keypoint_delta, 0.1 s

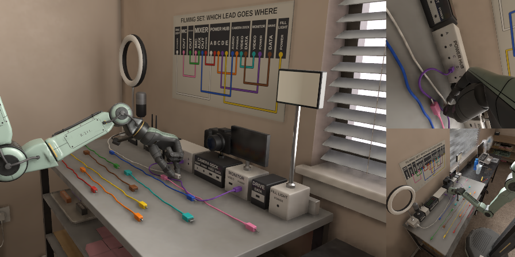R -53 389 1083, 44 82 -35, 70 -7 72, 0, tips 18 43 149, 21 70 151, 8 53 79, -14 50 70. Base. Camera 1217, 1 22 98, 100 -3 0

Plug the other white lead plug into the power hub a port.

R491476505506499506505499507t501509498i501492498m500500499r500502499 B500500500
